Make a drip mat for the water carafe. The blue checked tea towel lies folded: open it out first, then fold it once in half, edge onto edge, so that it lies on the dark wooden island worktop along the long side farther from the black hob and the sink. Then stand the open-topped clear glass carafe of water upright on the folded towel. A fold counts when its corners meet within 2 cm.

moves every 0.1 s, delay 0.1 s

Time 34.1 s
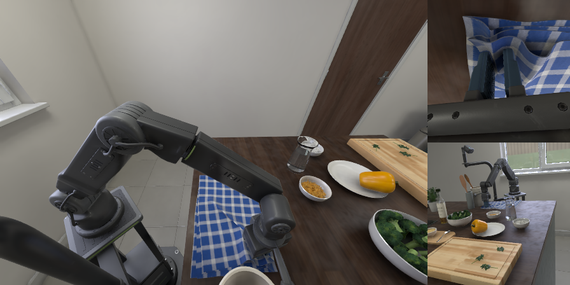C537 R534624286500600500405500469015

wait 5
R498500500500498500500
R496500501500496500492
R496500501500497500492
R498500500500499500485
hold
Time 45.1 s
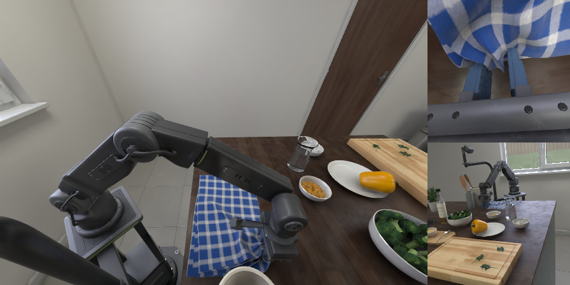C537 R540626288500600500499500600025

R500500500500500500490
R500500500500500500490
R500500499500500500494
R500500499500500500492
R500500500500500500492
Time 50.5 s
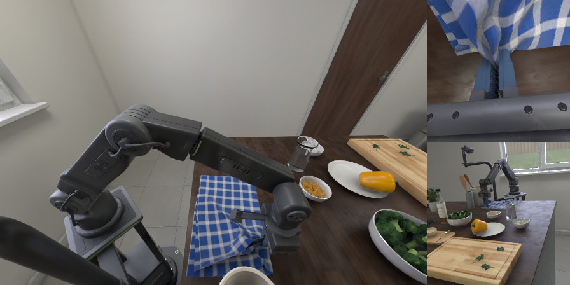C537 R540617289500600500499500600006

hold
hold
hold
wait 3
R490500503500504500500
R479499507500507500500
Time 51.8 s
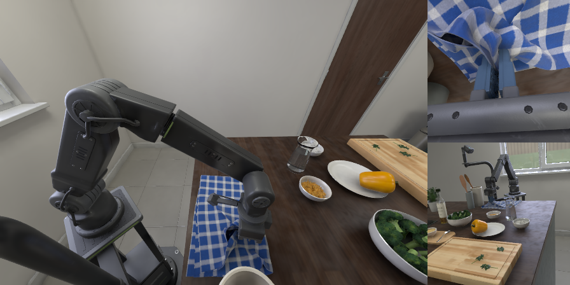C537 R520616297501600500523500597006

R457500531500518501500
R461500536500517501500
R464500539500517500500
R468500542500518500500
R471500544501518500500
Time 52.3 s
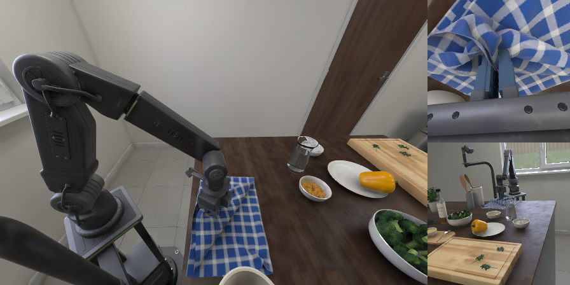C537 R498616314501600499552500585006

R476500547501518500500
R480500549500518501500
R485500551500519501500
R490500552501519500500
R495500553501518500500
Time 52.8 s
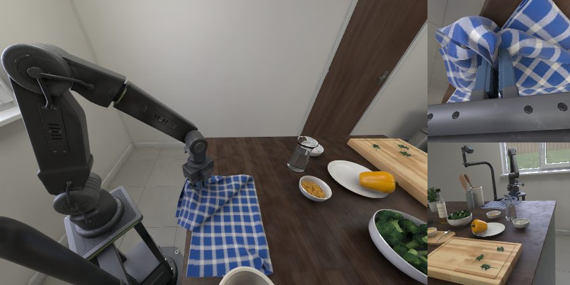C537 R487616339500600499577500564006

R500499554501518500500
R505499554500518501500
R509500553500519500500
R514500552501519500500
R519500550501518500500
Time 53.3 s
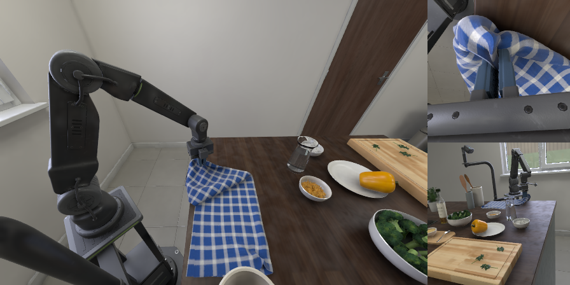C537 R488616367500600499594500535006

R523500548501518500500
R527500546501518500500
R531500543500518500500
R535500540500518500500
R538500536501518500500
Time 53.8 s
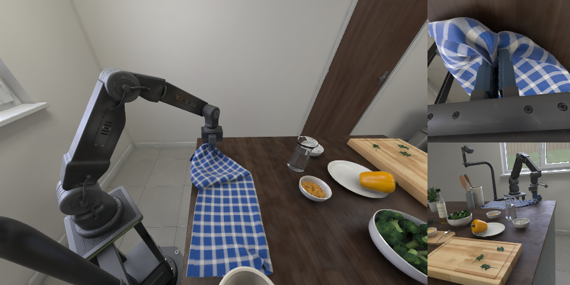C537 R502616391500600499600500503006

R541500533501518499500
R541501527501517499500
R540502522501515499500
R541504518504515496500
R544506516509515490500
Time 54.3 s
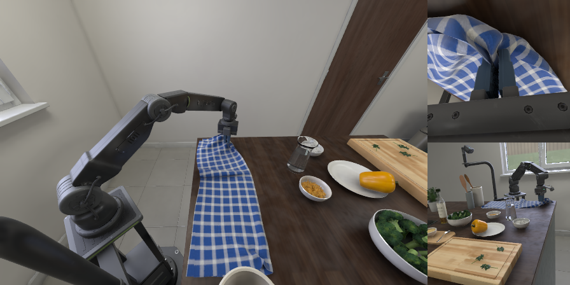C537 R522617406500600500596500473006

R543506513512514487500
R538505510512512488500
R530504508510510490500
R523503505507507492500
R514502503504504495500
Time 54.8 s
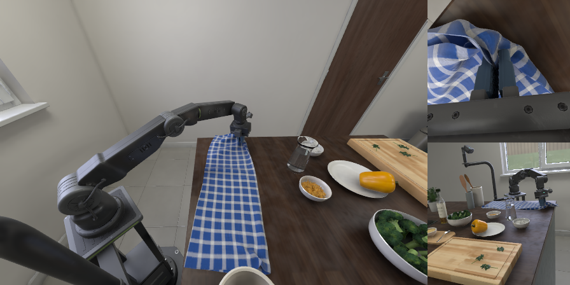C537 R541620412520597516587490451006

hold
R501500501
hold
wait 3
R507499503503500496500
R513498507505500492500
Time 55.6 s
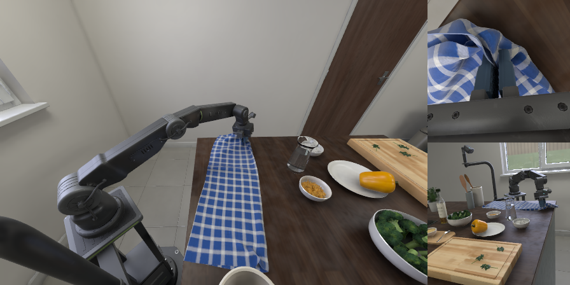C537 R544620413525595519585488449006

R514497507506500492500
R512498506505500493540
R508499503
hold
hold
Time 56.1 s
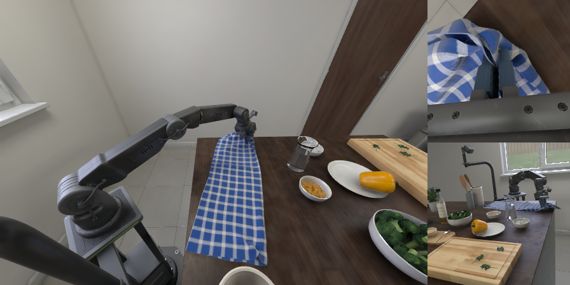C537 R549620415534591525584483448006

hold
hold
hold
hold
hold
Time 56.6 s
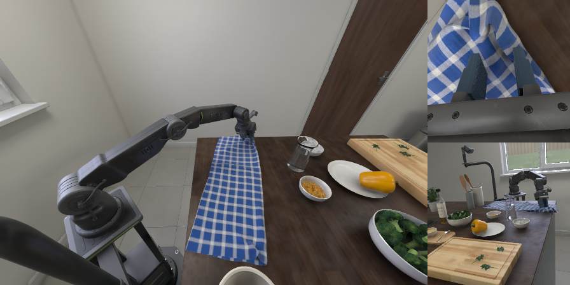C537 R549620415534591525584483448045

hold
R499498500
R497492499
R494485496499499501540
R486482489495496505540
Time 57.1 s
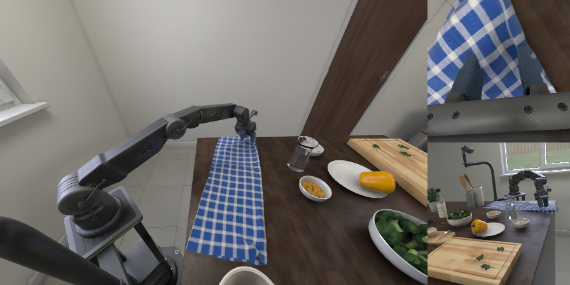C537 R548618415534591525584483448046

R477484481489493511540
R469486472486489514540
R464489465485487515534
R463495461488486512500
R465501461491486509500
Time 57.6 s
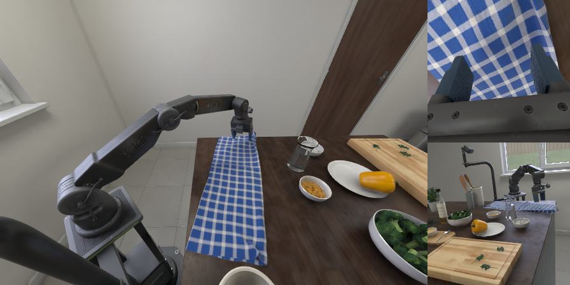C537 R534610402512599509594492466083

R470503464494488507500
R475503470495490505500
R481503476496492504500
R486503482497494503500
R492502490498497502500
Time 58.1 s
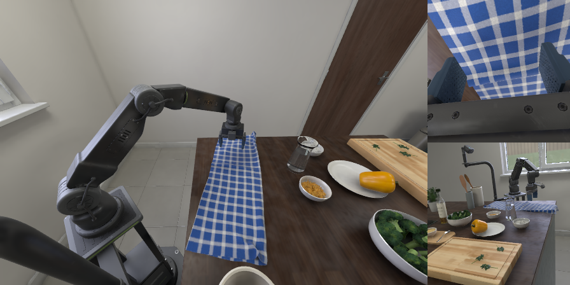C537 R521612385501600501599499486094

hold
hold
hold
R504507493500501500500
R507516486500502500500
R508522482500504500500
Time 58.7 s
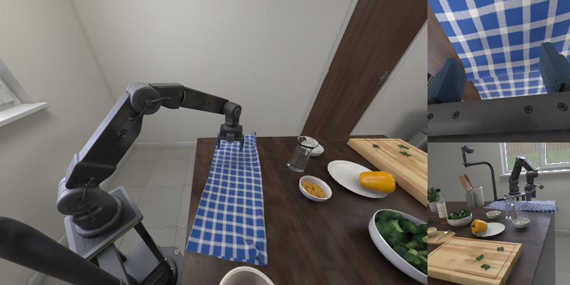C537 R521614382500600500599500486094

R508524483500504500500
R507523486
R504521492
R501516497
R500511499
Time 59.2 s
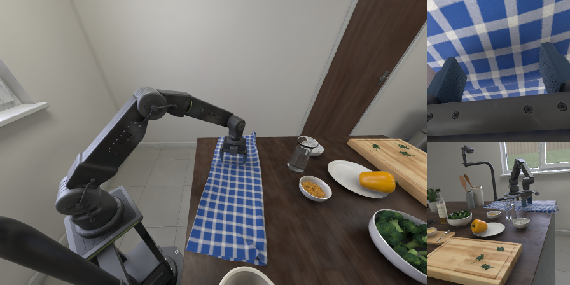C537 R524625376500600500598500482094

R496506498500499500500
R492502497500497500500
R487503495500495500500
R483503494500493500500
R481503493500493500500
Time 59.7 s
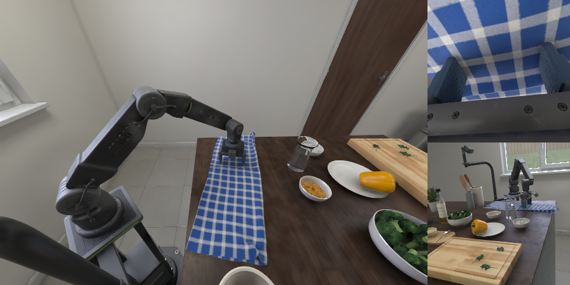C537 R521627374500600500599500486094

R481503493499493500500
R481503493499492500500
R480503494500492500500
R480503494500492500500
R481503493499493500500
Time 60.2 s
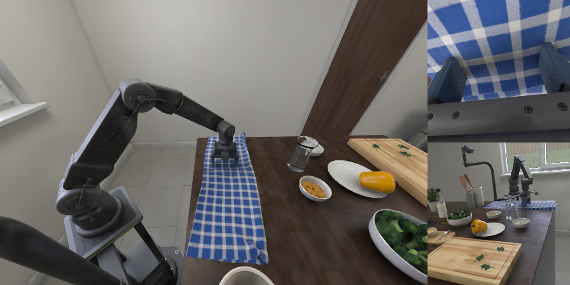C537 R511627371500600501600500500094

R484503494499494500500
R488502496500496500500
R493497497500497500500
R497490498
R499477494
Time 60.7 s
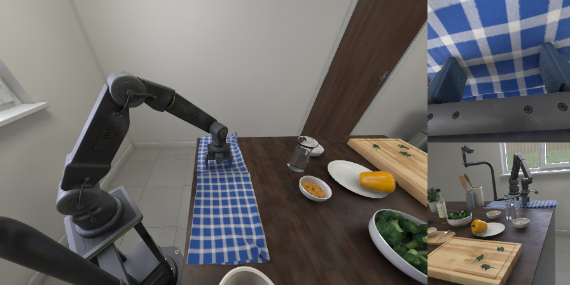C537 R506626369500600500600500507094

R500470490
R500479492
R500492497
hold
hold
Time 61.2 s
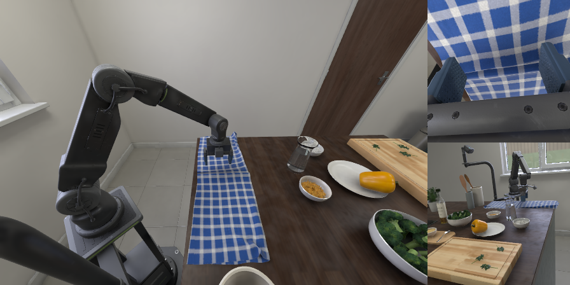C537 R505617366500600500600500508094

hold
R502500486500488500500
R503499471500476500500
R503498461500468500500
R503499459500465500500
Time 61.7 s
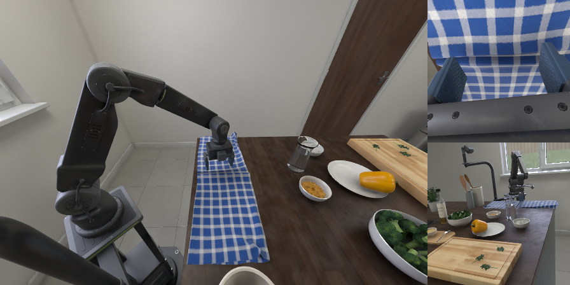C537 R507616356500600500593500535094

R503499457500464500500
R503499457499463500500
R504498457499463500500
R504498457500463500500
R503498459500463500500
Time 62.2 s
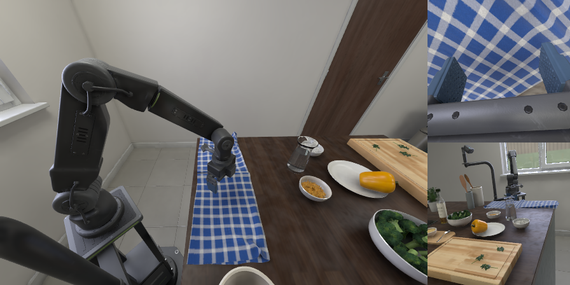C537 R509616333500600501552499585094

R503500460499464500500
R503502460499469500500
R503505460500475500500
R503510461500481500500
R503515463499487500500
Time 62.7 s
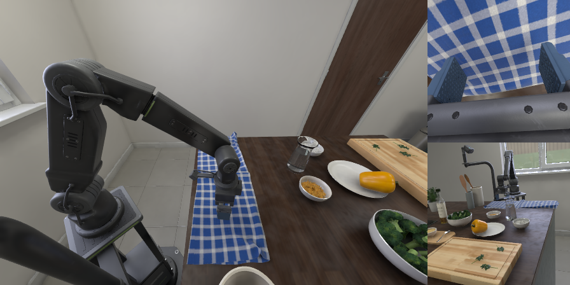C537 R511618310500600501501499600094

R502519472499492500500
R502521483
R501518493500499500500
R500513497
R500507497
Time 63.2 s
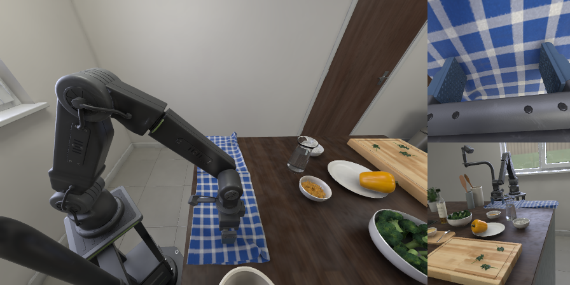C537 R511627304500600500496500600094

R501503495
R501503491
R500503488
R500503488
R500502491
